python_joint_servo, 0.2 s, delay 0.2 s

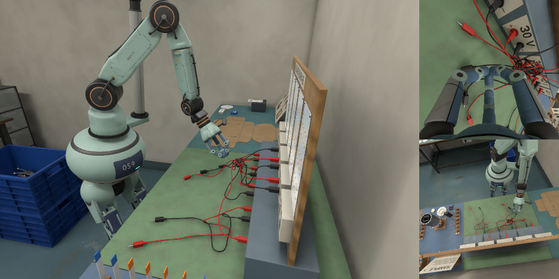R joints -40 33 134 46 -35 42, 392 243 85, 61 6 -79, 51 -79 34, 0, tips 0 -9 146, 7 4 145, -7 4 145. Torso joints 283. Base. Camera 860 -543 556, -52 75 -40, 82 57 -1
arm.servo_j([-0.704, 0.570, 2.337, 0.795, -0.614, 0.741])
arm.gripper.move(0.000)
arm.move_thumb(0.000, -0.009, 0.146)
arm.move_index(0.007, 0.004, 0.145)
arm.move_middle(-0.007, 0.004, 0.145)
torso.move(0.283)
base.move(0.000, 0.000, 0.000)

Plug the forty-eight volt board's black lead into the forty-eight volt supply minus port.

arm.servo_j([-0.870, 0.732, 2.400, 0.844, -0.934, 1.013])
arm.gripper.move(0.021)
arm.move_thumb(0.000, -0.019, 0.147)
arm.move_index(0.017, 0.010, 0.147)
arm.move_middle(-0.017, 0.009, 0.147)
